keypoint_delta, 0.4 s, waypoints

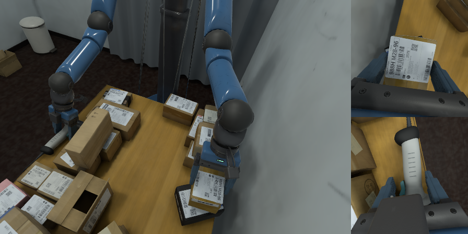R -381 681 441, -14 94 -31, -91 0 41, 64. L 153 519 197, -8 93 -35, -97 1 25, 88. Camera 712, 8 77 64, 99 -11 0

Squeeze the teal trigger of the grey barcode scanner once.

R501494502507500497492501503 L499503499505501499496501501
